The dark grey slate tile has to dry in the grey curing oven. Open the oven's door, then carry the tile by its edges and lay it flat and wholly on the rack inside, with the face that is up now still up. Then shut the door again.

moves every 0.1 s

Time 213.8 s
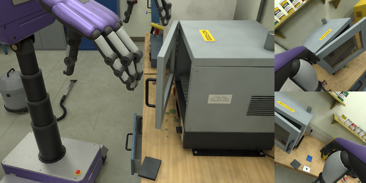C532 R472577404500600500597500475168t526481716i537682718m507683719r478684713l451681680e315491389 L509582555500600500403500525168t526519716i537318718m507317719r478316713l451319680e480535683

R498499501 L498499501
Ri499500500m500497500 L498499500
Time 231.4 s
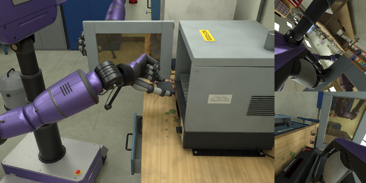C532 R528643496588546513486498599063t526520717i527640719m511579609r482575598l461573589e362635413 L433629569521482404598499522000t526433717i536410718m507407718r479405712l452406691e458562741

Lr500504498
hold
hold
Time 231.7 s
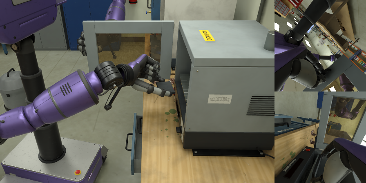C532 R528643496588546513486498599063t526520717i527640719m511579609r482575598l461573589e362635413 L433629569521482404598499522000t526433717i536410718m507407718r478405712l452406691e458562741

R504498501 Lr501503499
R511499501
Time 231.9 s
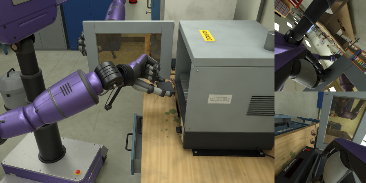C532 R529643496588546513486498599063t526520717i527640719m511579609r482575598l461573589e363635414 L433629569521482404598499522000t526433717i536411718m507407718r478405712l452406691e458562742

R520499501 Lt504476492
R527499502t499525498e535493517
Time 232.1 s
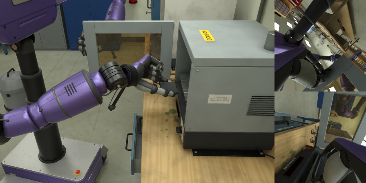C532 R533644496588546514486498599063t526520717i527640719m511579609r482575598l461573589e367635416 L433629569521482404598499522000t526433717i536411718m507407718r479405712l452406691e458562742

R533498503e540491521
R536499502
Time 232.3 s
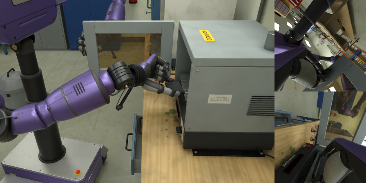C532 R541644496587547514486497599063t525520718i527640719m511579609r482575598l461573589e373633419 L433629569522482404598499522000t526433717i536410718m507407718r479405712l452406691e458562742

R537499502
R537499502
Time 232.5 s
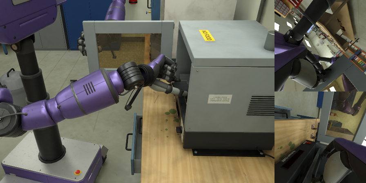C532 R550645497587547514485497599063t524520718i527640719m511579609r482575598l461573589e381631423 L433629569522482404598499522000t526433717i536410718m507407718r479405712l452406691e458562742

R536498502
R534500503
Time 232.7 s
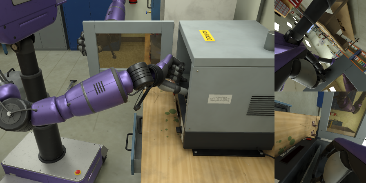C532 R558645497587547515485497599063t524520718i527640719m511579609r482575598l461573589e388629428 L433629569522482404598499522000t526433717i536410718m507407718r479405712l452406691e458562742

R528505502
R520510501
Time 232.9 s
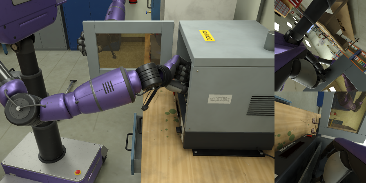C532 R566646498587547515485497599063t524520718i527640719m511579609r482575598l461573589e394627433 L433629569522482404598499522000t526433717i536410718m507407718r479405712l452406691e458562742

R511510501499502499500
R504509501
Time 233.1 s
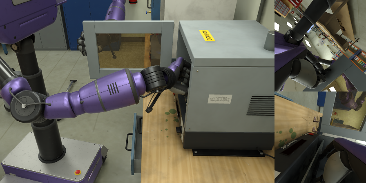C532 R569649498587547515485497599063t524520718i527640719m511579609r482575598l461573589e396627436 L433629569522482404598499522000t526433717i536410718m507407718r479405712l452406691e458562742

hold
R497501500
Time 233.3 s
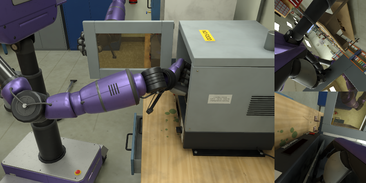C532 R570650498587547514486498599063t523520717i526640719m511579609r482575598l461573589e396627436 L433629569521482404598499522000t526433717i536410718m507407718r479405712l452406691e458562742

Rt503525498
hold
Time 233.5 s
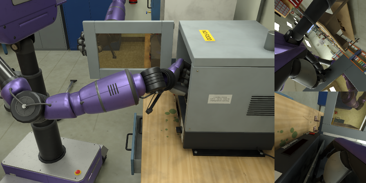C532 R569650498588546513486498599063t523520717i526640719m511579609r482575598l461573589e395627436 L433629569521482404598499522000t526433717i536410718m507407718r479405712l452406691e458562742

Rt503519499i502482499
R499499500t501506500i501494500
R499498500t500499500i500501500l500500501
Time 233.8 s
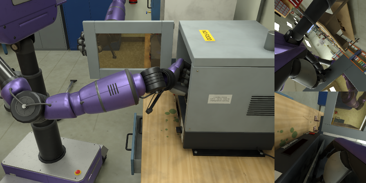C532 R570650498588547513486498599064t523519718i526641720m511579609r482575598l461573589e395627436 L433629569521482404598499522000t526433717i536410718m507407718r479405712l452406691e458562741

Rt500498500i500502500l500500501 Lm500503499
Rt500497500i500503500l501500500
Rt500496500i500504500l501500500
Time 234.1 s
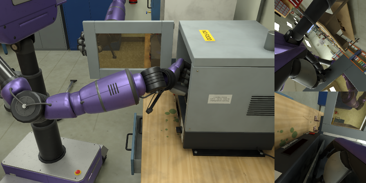C532 R570650498587547513486498599067t523518718i526643719m511579609r482575598l461573589e396627436 L433629569521482404598499522000t526433717i536410718m507407719r479405712l452406691e458562742

R497497500t502489500i500513500m500498509r500497507l501497506
R494493500t503488500i500511500m500499510r500498506l501499506
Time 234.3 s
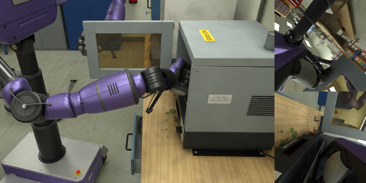C532 R569650498587547513486498599074t523513718i526648720m511578612r482574600l461572591e395627436 L433629569521482404598499522000t526433717i536410718m507407719r479405712l452406691e458562742

R488488499t504491500i500506500m500499510r500497512l502497510
R476485499t502499500m500500510l501499506
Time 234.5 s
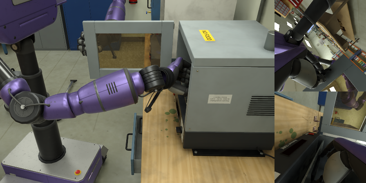C532 R567648498587547513486498599084t525506718i526655720m511577620r482572606l462571596e394627434 L433629569521482404598499522000t526433717i536410718m507407719r479405712l452406691e458562741

R464486498t501503500m500499509r500499508l500500503e485503484
R454491497m499500507l501500503
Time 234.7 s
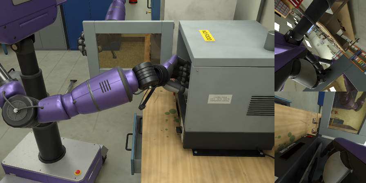C532 R560645497588547512487498599083t526507718i526654720m511576627r482571612l462570600e388629429 L433629569521482404598499522000t526433717i536410718m507407719r479405712l452406691e458562741

R448495496r500500503l501500503
R446497497t500501500
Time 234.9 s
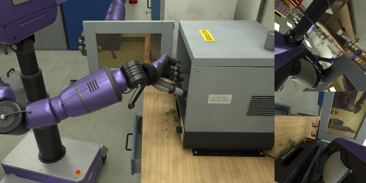C532 R549644497588546512488499599081t526508718i526654720m510577629r482571614l462570602e379631422 L433629569521482404598499522000t526433717i536410718m507407719r479405712l452406691e458562741

R446497497l501499502
R451498498r500500501
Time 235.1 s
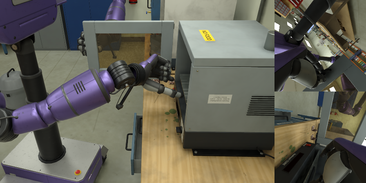C532 R537644496588546512488498599081t526508718i526654720m510577630r482571615l462569603e370634417 L433629569521483404598499522000t526433717i536410718m507407719r479405712l452406691e458562741

R458498498
R469499498
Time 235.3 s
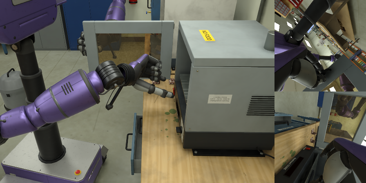C532 R528643496588546512487498599081t526509718i526654720m510577630r483571616l463569604e362635413 L433629569521483404598499522000t526433717i536410718m507407719r479405712l452406691e458562741

R480499499
R490499500
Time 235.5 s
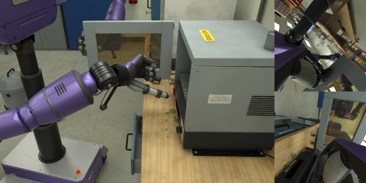C532 R523643495588546512487498599081t526509718i526654720m510577630r483571616l463569604e358635411 L433629569521482404598499522000t526433717i536410718m507407719r479405712l452406691e458562741

hold
hold
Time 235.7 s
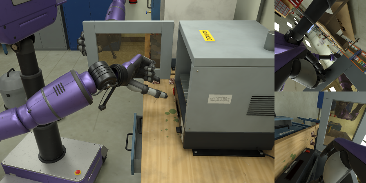C532 R523643495588546513487498599081t526509718i526654720m510577630r483571616l463569604e358635410 L433629569521482404598499522000t526433717i536410718m507407719r479405712l452406691e458562741

hold
R498498494501501501500 L494500495500499501500
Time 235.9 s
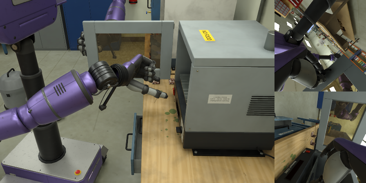C532 R523643495588547513486498599081t526509718i526654720m510577630r483571616l463569604e358635410 L433629569521482404598499522000t526433717i536410718m507407719r479405712l452406691e458562742

R496497486502504502500 L493500488500497501500
R494496474503506503500 L492500478500495500500
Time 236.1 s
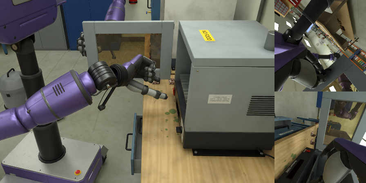C532 R522643493587548511489496599081t526509718i526654720m510577630r483571616l463569604e356634409 L433629566523482404597500524000t526433717i536410718m507407719r479405712l452406691e459564740

R493495466504508504500 L491500469500494500500
R492493458506510505500 L492500460500493501500
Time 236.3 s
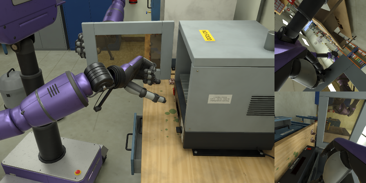C532 R521642485586550508495493600081t526509718i526654720m510577630r483571616l463569604e353633407 L433629559528482406596499528000t526433717i536410718m507407719r479405712l452406691e460570738

R492492453507512505500 L494500454500492502500
R491493451506512505500 L496500452500491501500t502476491i499508496m501505497r500501500e510543467
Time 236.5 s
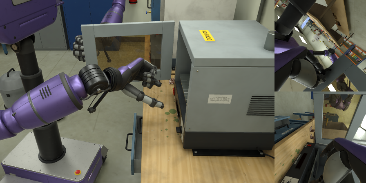C532 R519641474584554503505487599081t526509718i526654720m510577630r483571616l463569604e348631403 L433629549534482408594499534000t526433717i536410718m507406719r479404712l452406691e462580732

R492493454505511506500e492489489 L498500453500491501500e511538462
R493493455505512506500e494489489 L500500453500492502500e508540461
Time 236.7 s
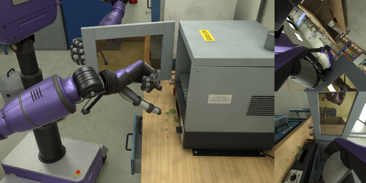C532 R518640464582557499513483598081t526509718i526654720m510577630r483571616l463569604e344629400 L434629538541482410591499542000t526432717i536410717m507406718r478404712l452406691e463590726

R493493453506512506500 L502500452500492502500t503477492i500508497m500505498e503545461
R491494452506512505500 L505499451500491501500r500503499e500545459
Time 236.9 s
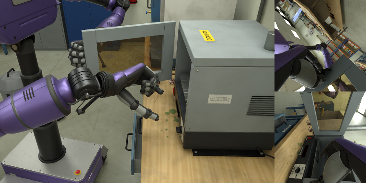C532 R516639454579562495523479595081t526509718i526654720m510577630r483571616l463569604e340626396 L436629528547482413588499548000t526432717i536410717m507406718r478403713l452406691e462602719

R492492451505512505500 L508499451500491501500e501537453
R492493452505513506500 L511499451499491501500e503530449
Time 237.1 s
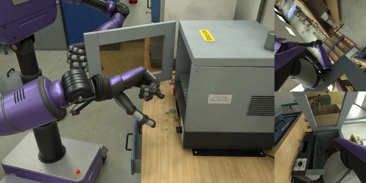C532 R514638443575565491532476592081t526509718i526654720m510577630r483571616l463569604e336623394 L440629517553482417584499555000t526431717i537409718m507406719r478403713l452406691e462611709

R492493451505513506500 L514499450499490501500e507521445
R492493450505513506500 L517499450500490502500e509512443
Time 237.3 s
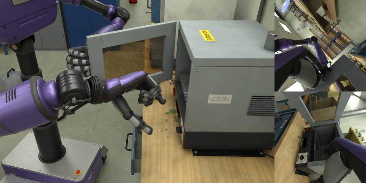C532 R513637432571569487542473587081t526509718i526654720m510577630r483571616l463569604e333620391 L444629507560481422579499561000t526431716i537409718m507406719r478403713l452406691e463616697

R492493449506513506500 L520499451500490502500e508506444
R492493448506513506500 L522499453500490501500e505505446
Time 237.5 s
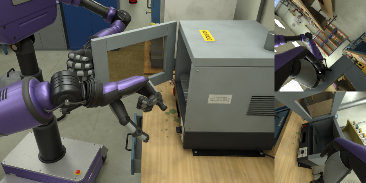C532 R511636420566573484551471581081t526509718i526654720m510577630r483571616l463569604e331617389 L450629497567482428573499568000t526431717i537409718m507406719r478403713l452406691e465617684

R492493450505513506500 L525499455500490501500e502504448
R492493453504512505500 L528499456500490501500e500503451
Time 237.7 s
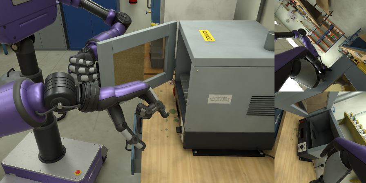C532 R509635409561577482560470574081t526509718i526654720m510577630r483571616l463569604e329614387 L457629487573481434567499574000t526431716i537409718m507406719r478402713l452406691e466618672

R493493459504511504500 L530498457500490502500e498503453
R494495468503509504500 L533498460500490502500e496502455
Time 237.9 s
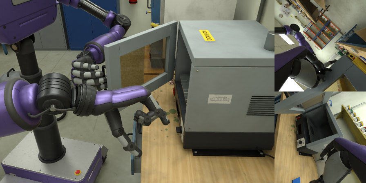C532 R508634399557580481567469568081t526509718i526654720m510577630r483571616l463569604e328612385 L464629478578482441560499580000t526431716i537409718m507406719r478402713l452406691e465619661

R496496478502506503500 L535498462500490501500e494501456
R498497488 L537499464500490501500e493500457
